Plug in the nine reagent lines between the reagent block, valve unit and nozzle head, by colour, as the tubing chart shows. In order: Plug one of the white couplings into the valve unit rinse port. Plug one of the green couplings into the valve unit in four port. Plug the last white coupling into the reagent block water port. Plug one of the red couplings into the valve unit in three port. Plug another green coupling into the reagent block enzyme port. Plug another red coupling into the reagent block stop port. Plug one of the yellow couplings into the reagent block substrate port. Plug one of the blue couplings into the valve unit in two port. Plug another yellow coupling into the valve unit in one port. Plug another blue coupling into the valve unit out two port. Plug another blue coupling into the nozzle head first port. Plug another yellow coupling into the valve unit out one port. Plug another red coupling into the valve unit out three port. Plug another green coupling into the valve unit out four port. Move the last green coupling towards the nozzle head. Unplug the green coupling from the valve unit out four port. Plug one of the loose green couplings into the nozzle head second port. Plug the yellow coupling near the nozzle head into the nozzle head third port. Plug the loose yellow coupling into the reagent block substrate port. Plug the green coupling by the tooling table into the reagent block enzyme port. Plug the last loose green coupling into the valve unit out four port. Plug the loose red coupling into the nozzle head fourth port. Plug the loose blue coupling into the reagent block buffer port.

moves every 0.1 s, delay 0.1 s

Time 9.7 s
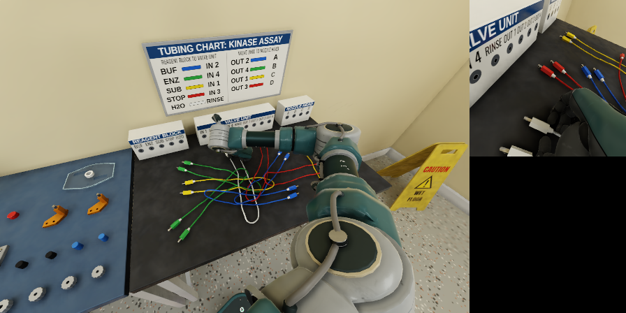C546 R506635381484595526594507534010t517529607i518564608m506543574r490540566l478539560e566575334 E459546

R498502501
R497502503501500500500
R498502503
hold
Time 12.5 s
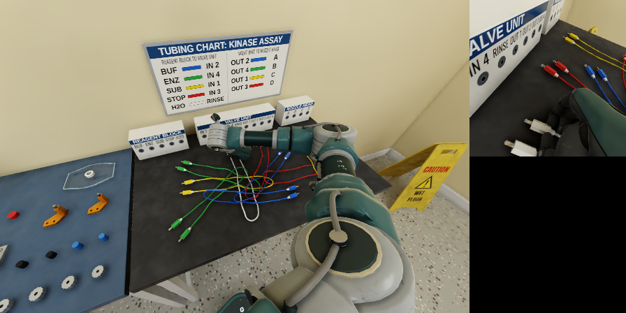C546 R504636384484595527594506534000t517535606i519557607m506544568r491540560l479539555e564576335 E459546

Rm500500497r500501497l500501498
hold
Rm500500497l500501498
Rm500501498r499501499
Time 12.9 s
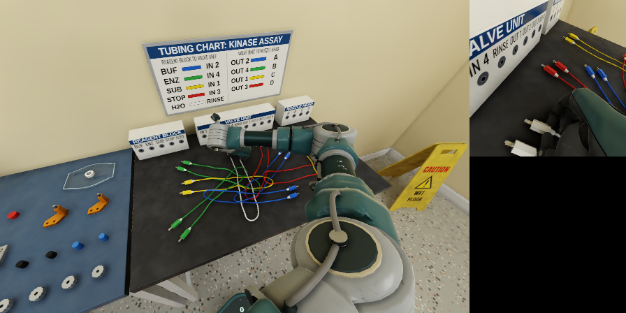C546 R504636384484595527594506534000t517535606i519557607m507544564r491541557l479540552e564576335 E459546

hold
R500500499
R500493499m500501499r500501499l500501499
R502483500
R507471501502500501500t503517490i504483490r500501499l500501499
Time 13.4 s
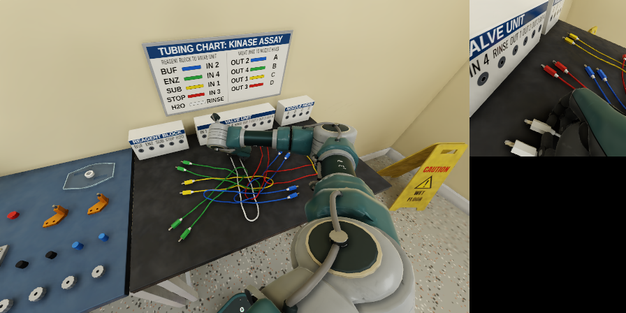C546 R505634383484595527594506534001t517536605i519557607m507545563r490542556l478541551e565575334 E459546

R515466503505501502500t502513493i503487493m500500499r500501499l500501499
R528473509510503504500t502509496i502490496
R531486515512504504500t501509496
R515500521508502503500
